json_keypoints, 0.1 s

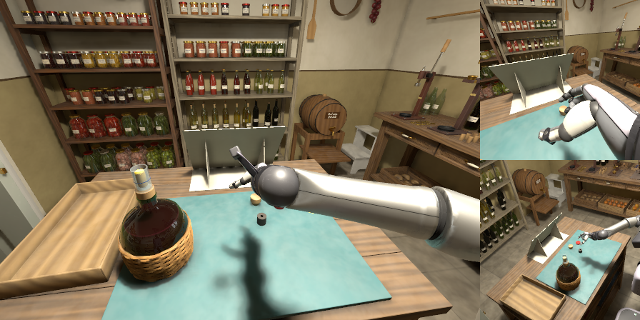R 570 -109 241, 59 53 -61, 67 -74 0, 41, tips 12 3 104, 13 76 105, 5 36 62, -8 34 55. Base. Camera 140 -20 537, 86 -17 -48, -19 -98 0
{"arm": {"points": [499.3, -173.5, 314.6, 549.1, -86.8, 241.5, 590.1, -132.0, 241.4], "thumb": [12.3, 2.5, 104.5], "index": [12.6, 76.0, 105.4], "middle": [5.0, 36.3, 62.4], "ring": [-8.2, 33.6, 55.3]}, "base": [0.0, 0.0, 0.000]}

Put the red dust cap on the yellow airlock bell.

{"arm": {"points": [507.1, -220.6, 273.3, 564.7, -138.8, 200.2, 601.2, -187.4, 200.0], "thumb": [12.5, 3.1, 104.3], "index": [12.7, 75.9, 105.4], "middle": [4.9, 36.4, 62.2], "ring": [-8.2, 33.7, 54.6]}}
